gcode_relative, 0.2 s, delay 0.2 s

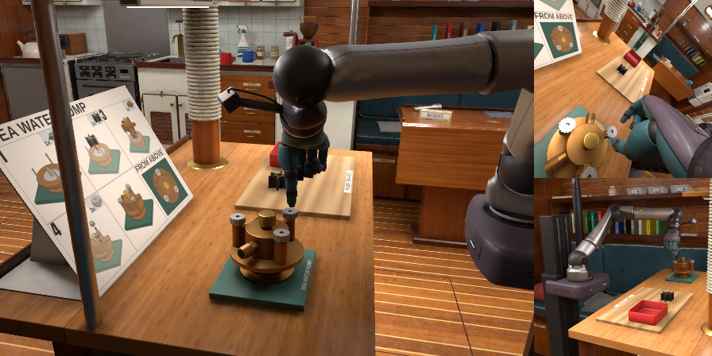R 486 293 144, 0 0 -100, 16 -99 0, 18, tips 15 24 124, 15 70 125, 6 43 74, -10 40 66, -21 39 60. Base. Camera 342 964 432, 25 -90 -36, -96 -27 1

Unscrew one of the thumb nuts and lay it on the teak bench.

G91 G1 X1.4 Y-0.4 Z-17.2 A0.0 B0.0 C0.0 S18.2
